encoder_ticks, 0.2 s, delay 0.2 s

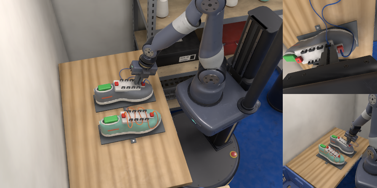R joints 41 16 126 18 23 50, 317 -183 107, 29 -8 -96, -92 27 -30, 5. Torso joints 540. Base. Camera 706 562 1239, -27 -49 -83, -88 48 0
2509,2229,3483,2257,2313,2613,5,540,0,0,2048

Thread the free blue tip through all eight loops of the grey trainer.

2481,2223,3492,2244,2305,2652,0,540,0,0,2048
